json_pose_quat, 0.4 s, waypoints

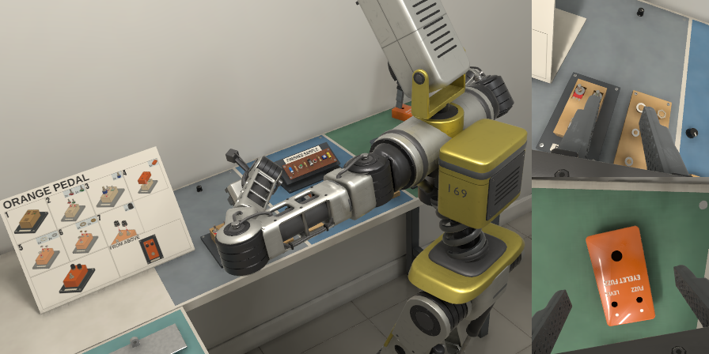R 527 -553 76, 17 0 -99, 1 -100 0, 100. L 438 277 162, 73 -10 -68, -14 -99 0, 39. Base. Camera -595 957 982, 68 -51 -53, -66 -74 -14
{"right": {"position": [0.527, -0.553, 0.076], "rotation": [0.002, -0.996, -0.003, -0.084], "gripper": 0.100}, "left": {"position": [0.438, 0.277, 0.162], "rotation": [0.028, 0.913, -0.063, 0.402], "gripper": 0.039}, "base": [0.000, 0.000, 0.000]}

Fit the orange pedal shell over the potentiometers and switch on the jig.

{"right": {"position": [0.528, -0.553, 0.072], "rotation": [0.001, -0.996, -0.004, -0.087]}}
